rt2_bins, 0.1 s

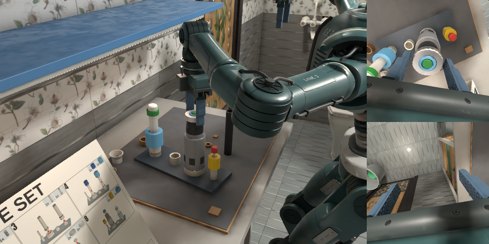R 309 -298 1191, 0 0 -100, 0 100 0, 110. L 393 308 1049, 0 -1 -100, -72 69 0, 61. Base. Camera 67 1016 1427, 40 -79 -46, -89 -45 -1

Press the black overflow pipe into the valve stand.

0 128 128 128 128 128 128 0 122 121 129 128 128 128 113 128 128 128
